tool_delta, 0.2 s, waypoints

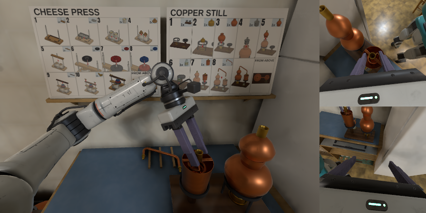R 405 257 -90, -6 73 68, 100 0 9, 128. L 115 319 318, 42 85 -32, -62 0 -79, 48. Base. Head 37 26. Camera 1388, 0 44 90, 100 0 0

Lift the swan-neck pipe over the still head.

R499500499499501501500 L500500494500499499500 B500500500
